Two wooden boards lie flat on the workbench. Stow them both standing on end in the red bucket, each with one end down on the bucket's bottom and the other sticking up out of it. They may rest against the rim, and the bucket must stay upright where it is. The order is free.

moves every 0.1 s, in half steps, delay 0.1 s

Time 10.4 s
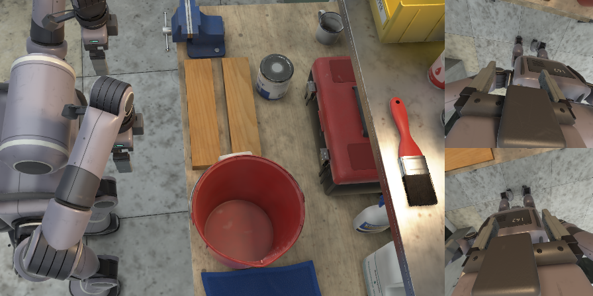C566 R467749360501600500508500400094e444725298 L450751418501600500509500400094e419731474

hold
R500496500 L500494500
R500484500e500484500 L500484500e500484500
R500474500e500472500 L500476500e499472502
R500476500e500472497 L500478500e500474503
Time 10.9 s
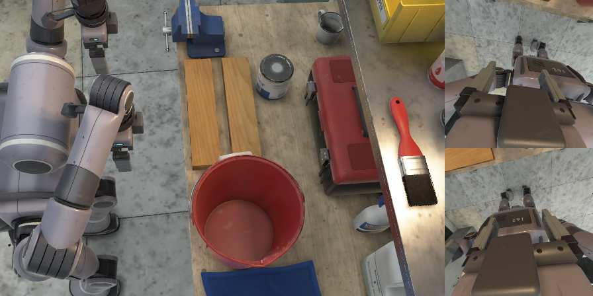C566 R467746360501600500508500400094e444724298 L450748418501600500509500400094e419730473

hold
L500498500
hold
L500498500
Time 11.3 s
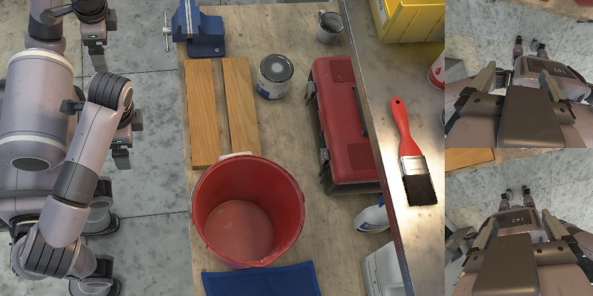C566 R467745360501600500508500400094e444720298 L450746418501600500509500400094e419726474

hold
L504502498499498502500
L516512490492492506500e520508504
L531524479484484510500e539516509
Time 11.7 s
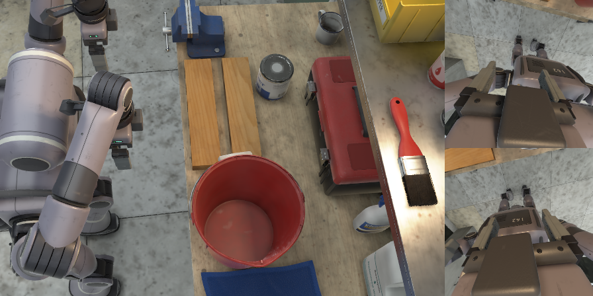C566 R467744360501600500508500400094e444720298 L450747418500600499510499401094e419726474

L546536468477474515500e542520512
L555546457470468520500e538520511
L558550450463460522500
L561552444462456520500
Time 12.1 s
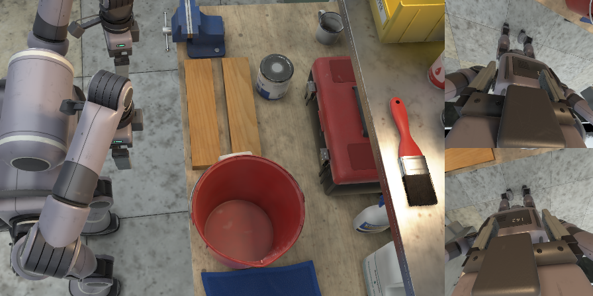C566 R467745360501600500508500400094e444720298 L460754410490598480530484406094e427730475

L561552444462454520500
L561550444460452519500e523526519
L559548445460450519500
L558546450463450516500
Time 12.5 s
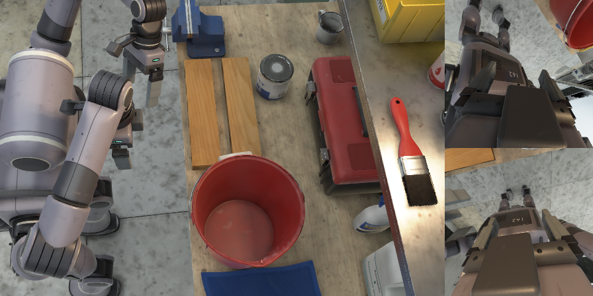C566 R467744360501600500508500400094e444720298 L472765399488586451562468428094e434736479

L558548453465448517500
L560546457465448517500
L559546461464446514500e507520516
L558544465464446514500e504514511
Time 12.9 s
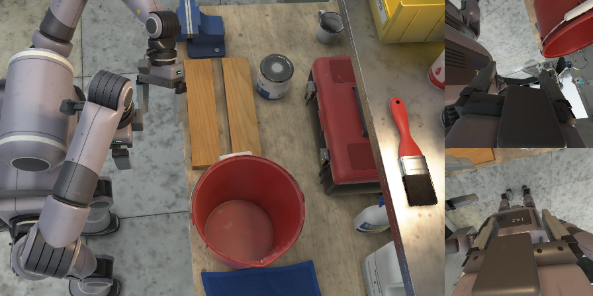C566 R467744360501600500508500400094e444720298 L486776388503567426588464471094e438742484

L556542471466448516500
L556542477466448516500
L557542482469446515500
L556540490469444515500
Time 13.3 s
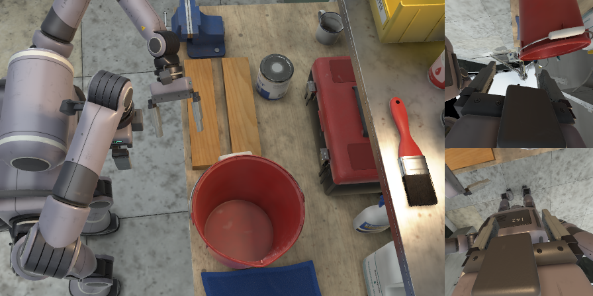C566 R467745360501600500508500400094e444720298 L497784383523552418595471509094e439745485

L554536496470444514500
L550532503471446515500
L549528510473444516500
L547526516474442515500e516480466
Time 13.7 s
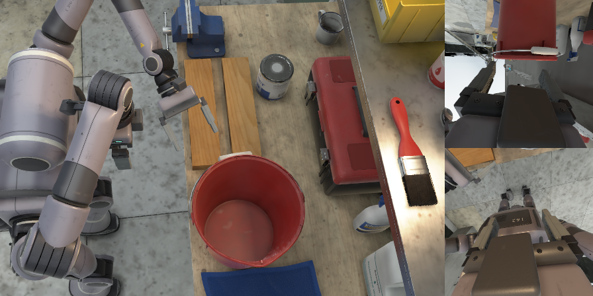C566 R467744360501600500508500400094e444720298 L508791383550539422586488550094e442744482

L542522522477442515500e515480463
L536520528479442516500
L533518533480442517500e515480460
L527520536482440519500e520496473
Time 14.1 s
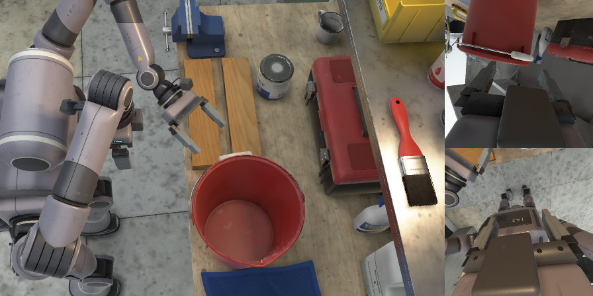C566 R467744360501600500508500400094e444720298 L516796388574534442559508581094e445739474

L522524542485440518500e529514485
L518528547487440518500e533522489
L514530548489440519500e529508475
L508530549489440522500e522496461
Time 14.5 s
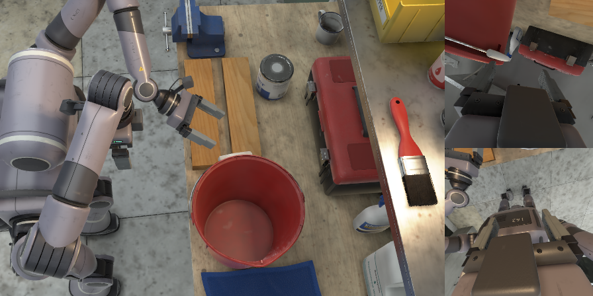C566 R467744360501600500508500400094e444720298 L521801397587540473518524595094e451741470

L504530548489440522500e519490456
L500534547489440522500
L497536547490440521500
L494536545490440521500
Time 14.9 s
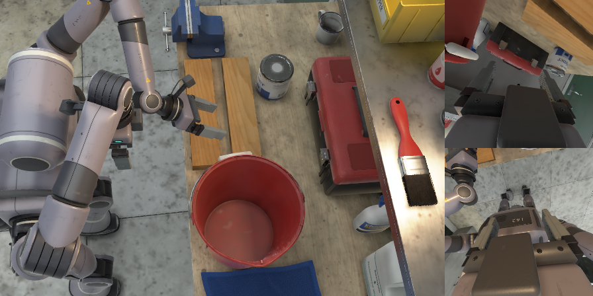C566 R467745360501600500508500400094e444720298 L521809408583555511467531589094e457740460

L489536543491440523500
L488538542491440523500
L488538539491440523500
L486540538492440525500e525522474
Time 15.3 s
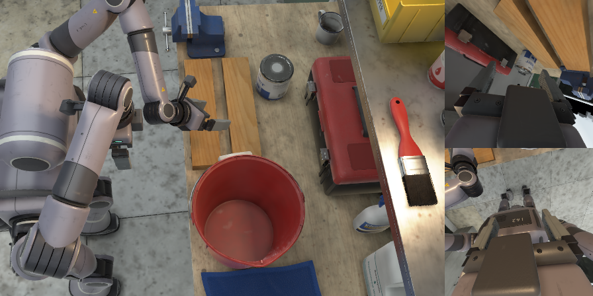C566 R467744360501600500508500400094e444720298 L519815415565567536433529568094e460742455

L482542534492442525500e525524477
L479546532492442525500e527532484
L480550527491442526500e530540489
L479554524491444526500
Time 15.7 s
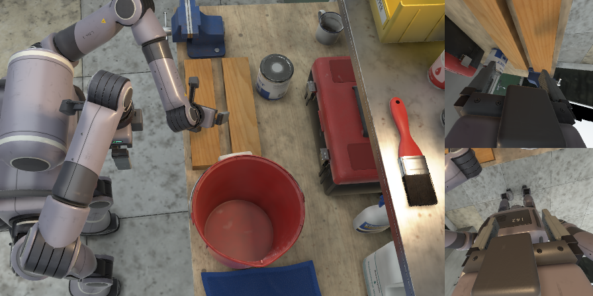C566 R467744360501600500508500400094e444720298 L515824422532579552407517532094e466748451

L482560521493448523500
L484566516494456519500
L491566511497470513500
L496560505499482507500
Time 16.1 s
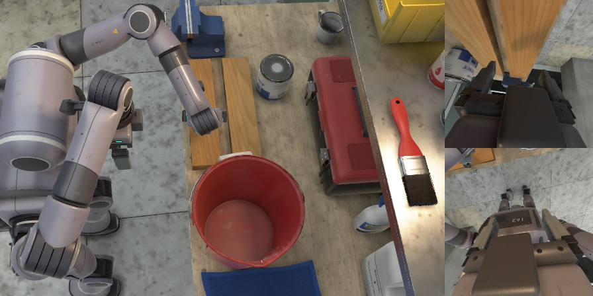C566 R467745360501600500508500400094e444720298 L512837426500585553400502497094e472759449

L499546502500492503500e513538500
L500532500e509534508
L500516500e505520507
Le500504503
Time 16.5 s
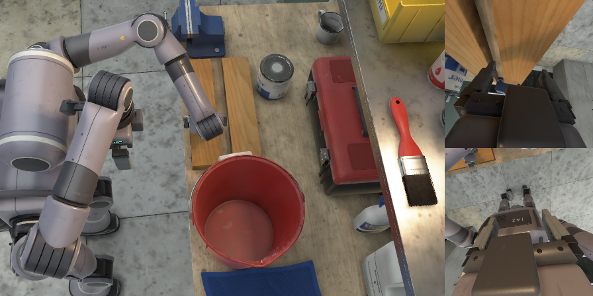C566 R467744360501600500508500400094e444720298 L512846426495585553400500491094e476768449

L500500500500500500500
hold
L500502500
L502514501499500502500
L502528501
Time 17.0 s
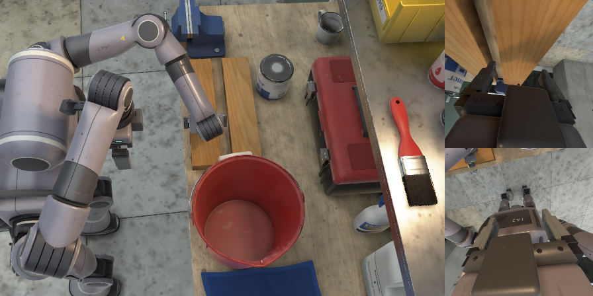C566 R467744360501600500508500400094e444720298 L512847426495585553400500491094e476768449

L500536503
L500534500
L500530500
L500528500
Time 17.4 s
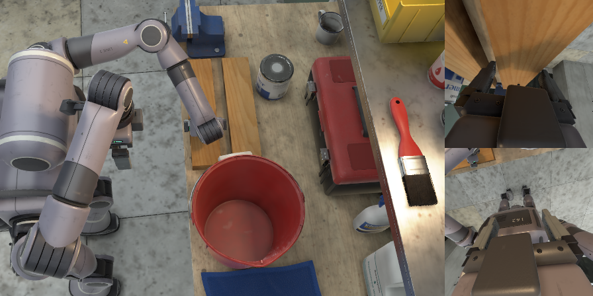C566 R467744360501600500508500400094e444720298 L512853427495585553400499491094e477772449

L500528500e503526505
L500524500e502528510
L500520500
L500516500
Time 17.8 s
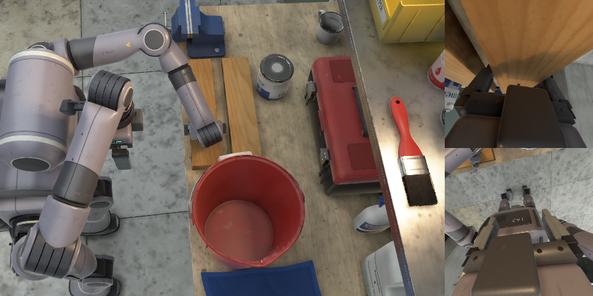C566 R467744360501600500508500400094e444720298 L512859427495585552400499491094e478778450

hold
L500504500
hold
L500504500499500502460
L500504500499500502460
L500504500499500502460
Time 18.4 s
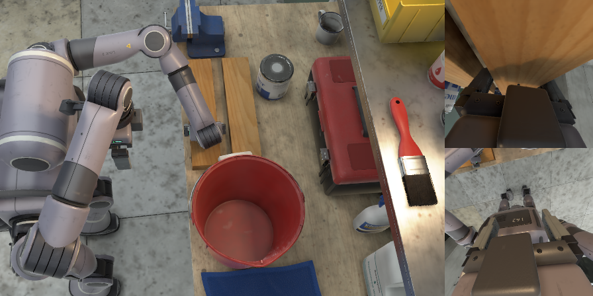C566 R467744360501600500508500400094e444720298 L512860427495585553400500491094e478779449

hold
hold
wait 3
L500478503
L499450507
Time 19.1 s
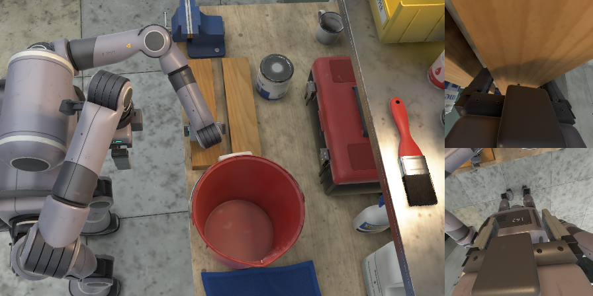C566 R467744359501600500508500400094e444720298 L512860427495585552400500490093e478779449

L501414514
L497392519e479434522
L500382518e475430521
L501384517e473440522
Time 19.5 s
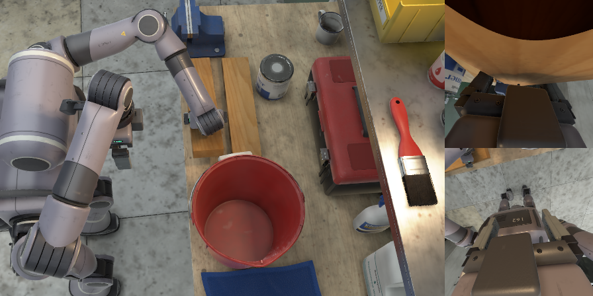C566 R467744360501600500508500400094e444720298 L512842430495585552400500491094e475770454

L500386506497500500500e476446513
L504386493496498499500e476448503
L504386483488496498500e476452501
L505388478484496497500e477458502
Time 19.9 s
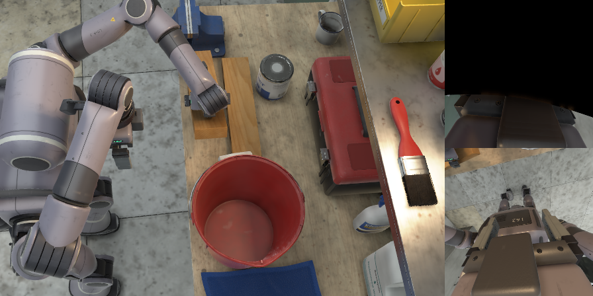C566 R467744360501600500508500400094e444720298 L512819430494588548401499490093e470758458

L507388477478496495500e476462506
L508390472472496492500e476464506
L509394468467494490500e476468506
L507396467467494490500e479472503
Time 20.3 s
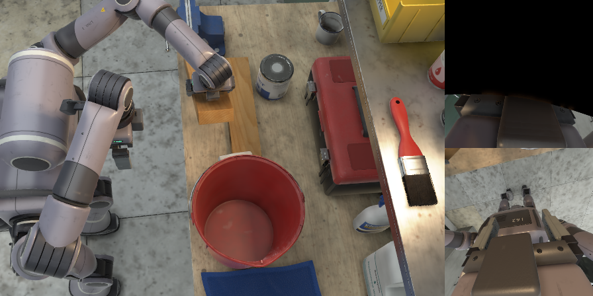C566 R467745360501600500508500400094e444720298 L513797425497595530401501487093e465750459

L507398464465492489500e482476500
L505404463465492489500e484478497
L504406461466492487500e484478494
L504406459466492487500e485478493
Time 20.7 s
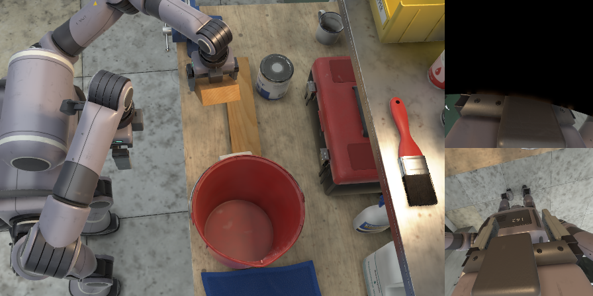C566 R467745360501600500508500400094e444720298 L515774416504600500402504480093e460744460

L502406454466490487500e486478488
L500406453466490487500e487478484
L499408449466490487500e487478481
L498408443465488489500e487480478
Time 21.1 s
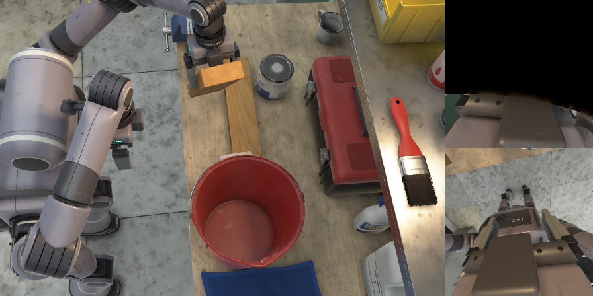C566 R467745360501600500508500400094e444720298 L515758408512597479404506473093e458741458

L498410441465488489500e488480477
L499412439466488487500e489480475
L502418436466486487500e491482474
L504422430465486489500e493484471
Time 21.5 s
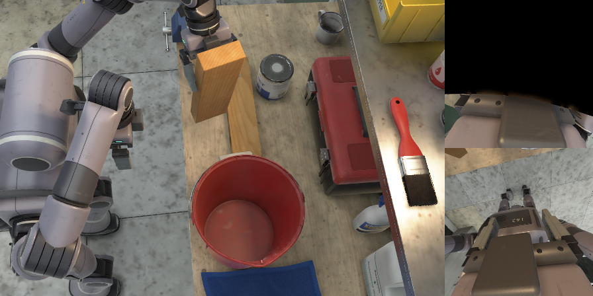C566 R467745360501600500508500400094e444720298 L514740395523587457407506463093e456737453

L515434424466486487500e497490469
L524448416466484487500e500494469
L536470408469484487500e507500470
L544486404469484487500e513506469
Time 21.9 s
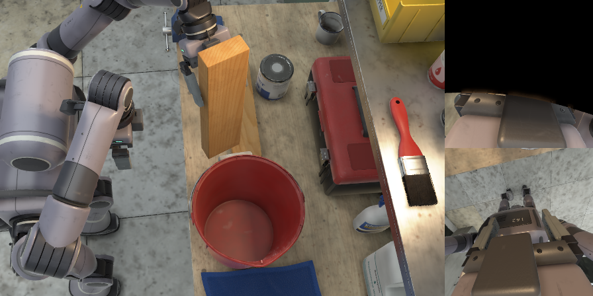C566 R467745360501600500508500400094e444720298 L518728378535572440412502452093e456735447

L545502415475486489500e516512475
L540512431481488492500e515514479
L529514454487492494500e513510488
L517512470491496495500e508508494
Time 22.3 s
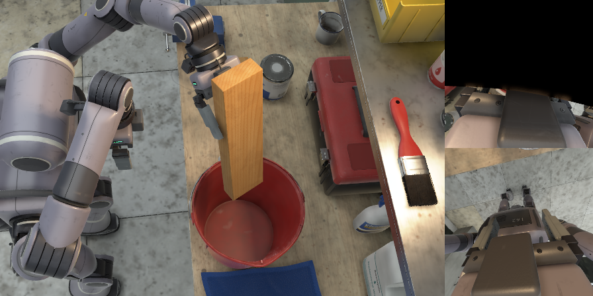C566 R467745360501600500508500400094e444720298 L527729361545559433417500444093e459737441

L509506486
L503502497498498499500
hold
L499496502
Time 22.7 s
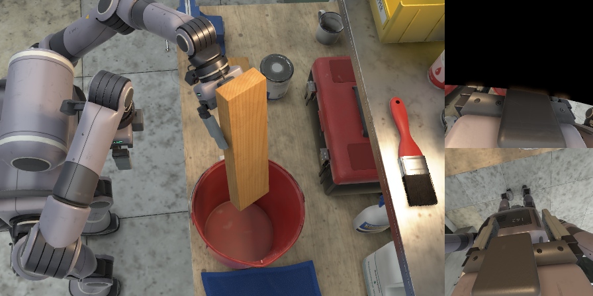C566 R467745359501600500508500400094e444720298 L529730359547557432418499442093e460738440

L499500502
L500520497
L501546496
L502574488502502501500
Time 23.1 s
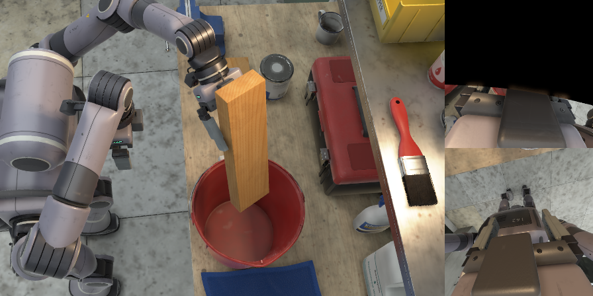C566 R467745359501600500508500400094e444720298 L529733358547556433418499442093e460738441

L504592483504502501500e513520522
L505600473506500502500e516518506
L506598468507500504500e519520493
L511596465508500506500e522524480
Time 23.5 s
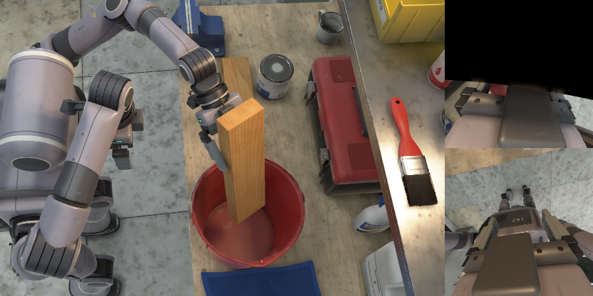C566 R467744360501600500508500400094e444720298 L530753354547559434418500442093e463742445

L518596466508500506500e524526468
L523594464509500505500e525532461
L524594463510500506500e526536451
L526588459509500508500e525540443
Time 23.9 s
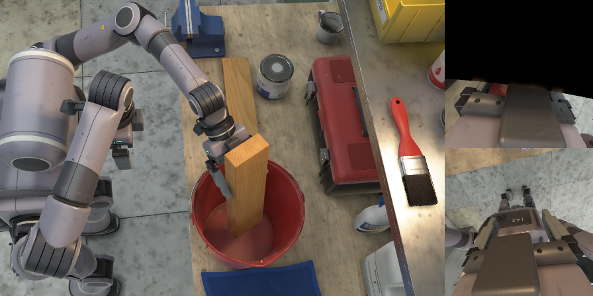C566 R467745360501600500508500400094e444720298 L534773346544566439418500442093e468748439

L528584458509500508500e524544434
L528574461509500505500e521546432
L524562465509500505500e511544434
L519546471506500502500e507536443
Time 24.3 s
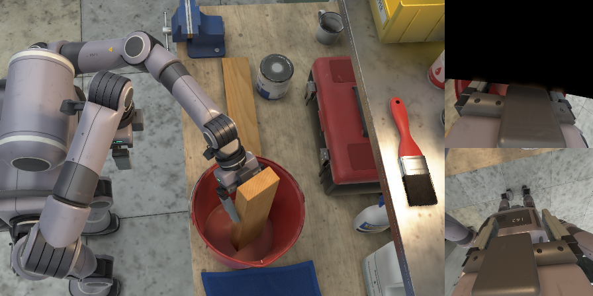C566 R467745359501600500508500400094e444720298 L540791338540573444418500442093e473758426

L514532478503500503500e505530454
L508514488502500501500e501516474
L503502497
hold
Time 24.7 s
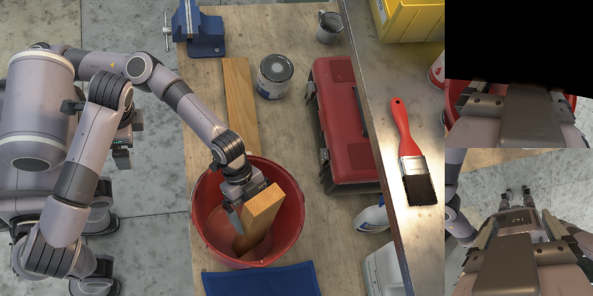C566 R467745359501600500508500400094e444720298 L543797334538575446418500442093e473764416

hold
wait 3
L499494502
hold
hold
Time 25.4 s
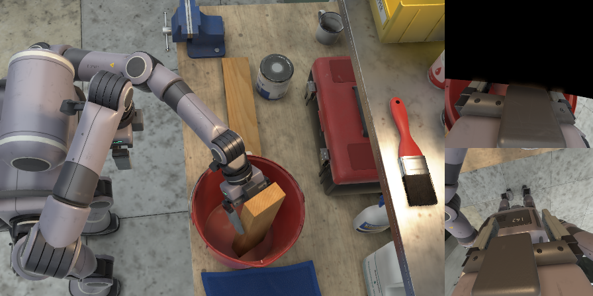C566 R467745359501600500508500400094e444720298 L543797334538575446418500442093e473764416

hold
L500498500
L503502497498500499500
L504506495
L504506495498500499500
L503506497
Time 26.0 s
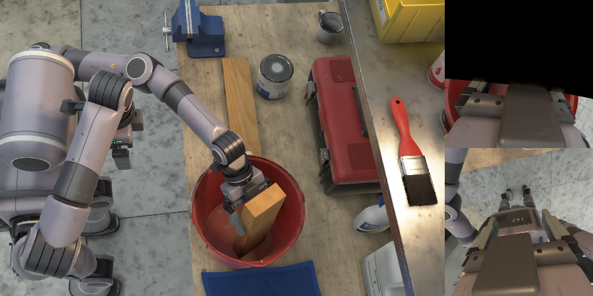C566 R467745360501600500508500400094e444720298 L544798333538575446418500442093e473765416

L503506497498498499500
L504508495
L503508497498500499500
L501508498
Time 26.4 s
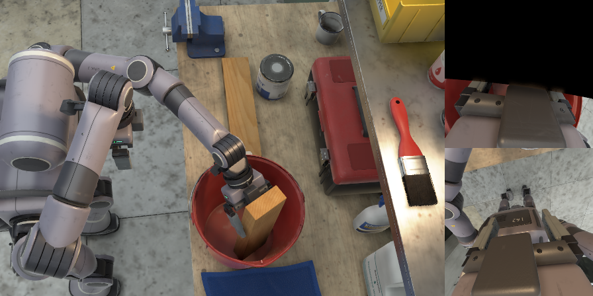C566 R467745360501600500508500400094e444720298 L545801332539574446419500442093e474767414

L500506500498500499500
L499508502
L499508502
L499508502
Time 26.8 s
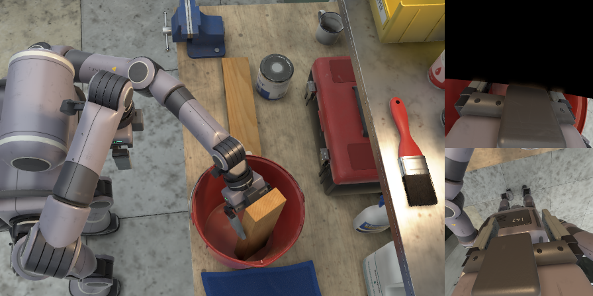C566 R467745359501600500508500400094e444720298 L545803332539574445419500442093e474768415

L500496500
hold
hold
hold
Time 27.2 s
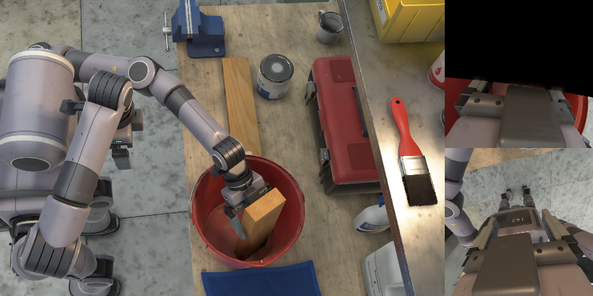C566 R467745359501600500508500400094e444720298 L545803332539574445419500442093e474768415

hold
hold
L500498500498500499507
L500500500
L504498495496500499500
